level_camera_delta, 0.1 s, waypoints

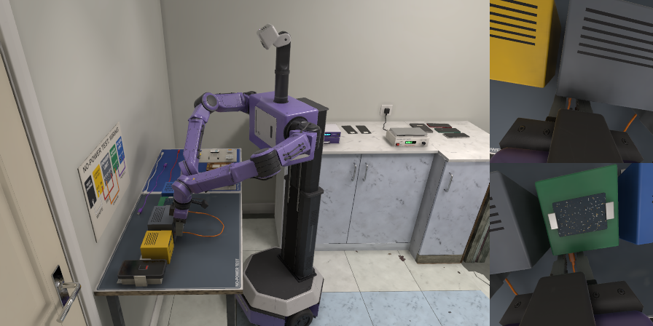R -271 893 1278, -17 99 0, -2 0 100, 22. L -267 893 1128, -17 99 0, -2 0 100, 22. Base. Camera 944, 0 46 89, 100 0 0

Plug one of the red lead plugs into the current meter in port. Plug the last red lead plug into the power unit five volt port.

R500434503499501500500 L504435501501499500500 B500500500
